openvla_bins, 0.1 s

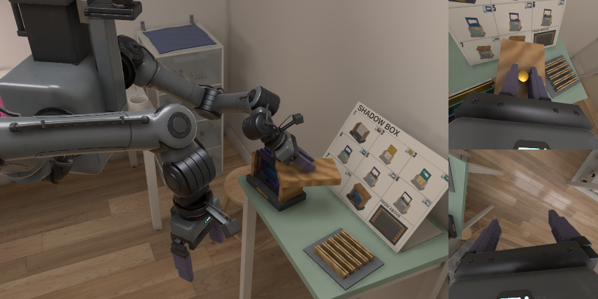R -44 202 835, 7 80 60, -52 54 -66, 94. L 254 43 1298, 77 52 38, 0 59 -81, 23. Base. Camera 999, 1 -81 -59

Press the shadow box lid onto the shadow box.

128 128 128 128 128 128 255 125 125 133 128 139 136 0 128 128 128
